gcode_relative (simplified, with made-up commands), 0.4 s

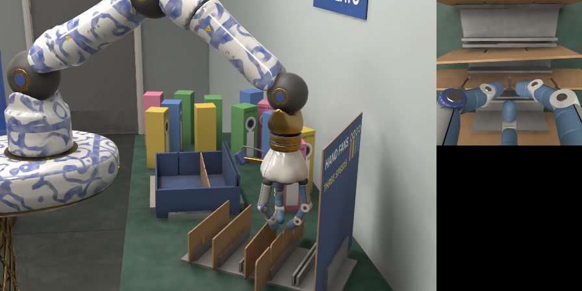R 537 -302 98, 0 0 -100, 92 39 0, 18, tips 0 -17 147, 15 9 147, -15 9 147. Base. Camera 244 -1251 569, 17 94 -31, 98 -17 0

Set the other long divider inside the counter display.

G91 G1 X-0.6 Y0.0 Z-5.2
